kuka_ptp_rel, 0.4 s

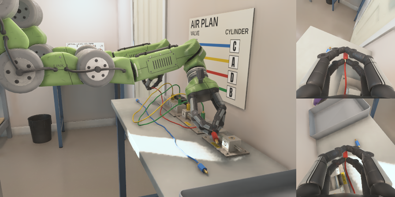R joints -8 15 62 25 84 136 -31, 585 -300 90, -6 -69 -72, -92 31 -22, 0, tips 18 -3 146, 18 6 146, -18 8 146, -18 -9 146. L joints -6 16 61 24 88 129 -30, 599 321 90, -2 70 -71, 93 27 23, 0, tips 18 3 146, 18 -6 146, -18 -9 146, -18 9 146. Torso joints 626. Base. Camera 253 -830 321, 27 93 -24, 96 -28 -1

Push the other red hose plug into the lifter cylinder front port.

R: PTP_REL {A1 6.51, A2 -3.50, A3 2.74, A4 13.15, A5 12.27, A6 6.46, A7 11.40}
R: GRIP(0.5)
L: PTP_REL {A1 1.00, A2 -2.01, A3 3.13, A4 9.96, A5 8.86, A6 11.15, A7 13.85}
